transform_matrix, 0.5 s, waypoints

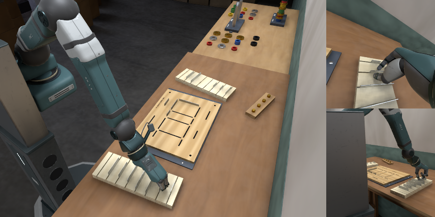R 46 -594 41, 18 -9 -98, -30 -95 4, 4, tips 15 33 124, 16 61 125, 6 43 74. Base. Camera -307 -861 769, 60 44 -66, 59 -81 0
matrix: 0.937 -0.303 0.175 0.046 -0.290 -0.952 -0.093 -0.594 0.195 0.036 -0.980 0.041; gripper: 0.004; thumb: 0.015 0.033 0.124; index: 0.016 0.061 0.125; middle: 0.006 0.043 0.074
base: 0.000 0.000 0.000

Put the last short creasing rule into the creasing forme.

matrix: 0.937 -0.304 0.173 0.046 -0.292 -0.952 -0.093 -0.594 0.193 0.036 -0.981 0.040; gripper: 0.000; thumb: 0.015 0.037 0.124; index: 0.016 0.054 0.125
